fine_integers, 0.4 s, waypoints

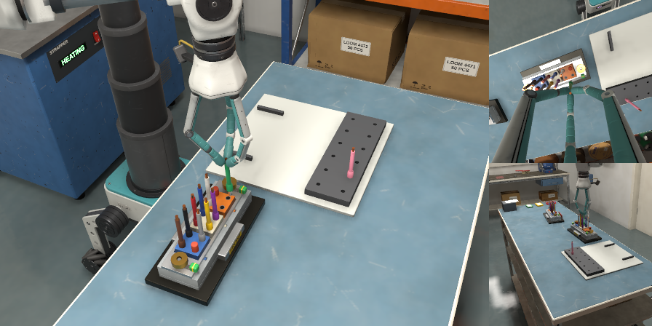R 511 -379 170, 0 0 -100, 73 68 1, 3, tips 0 -8 200, 7 4 199, -7 4 199. Base. Camera 868 -935 754, -37 64 -67, 89 46 -5
51113,-37915,17016,12471,28807,83,252,0,-788,19958,659,376,19949,-655,368,19945,0,0,0

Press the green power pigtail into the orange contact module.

50181,-39144,15057,12422,28864,-21,0,0,-522,19869,198,109,19761,-191,102,19755,-7,7,-4
